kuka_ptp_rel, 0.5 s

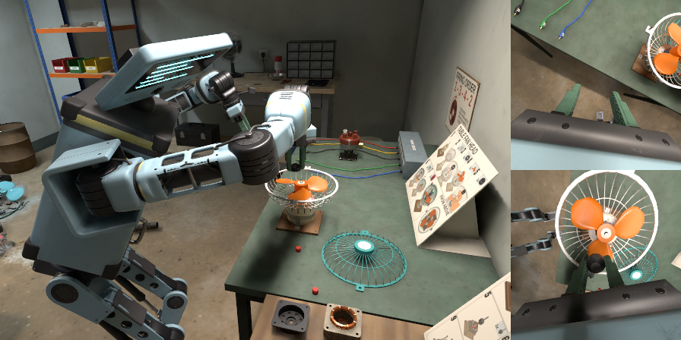R joints 128 11 -84 75 -82 100 -31, 544 -22 1030, 0 -1 -100, 99 12 0, 31. L joints 114 69 -61 135 -95 95 55, 432 285 1042, 42 -6 -91, -15 -99 0, 55. Torso joints 392. Base. Camera 328 -951 1467, 9 90 -43, 99 -12 -4

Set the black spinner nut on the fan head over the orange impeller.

R: PTP_REL {A1 -2.61, A2 -6.97, A3 -1.70, A4 -10.71, A5 -3.23, A6 -2.73, A7 -13.65}
R: GRIP(0.3)
L: PTP_REL {A1 -0.01, A2 0.04, A3 0.02, A4 -0.01, A5 0.01, A6 -0.01, A7 -0.05}
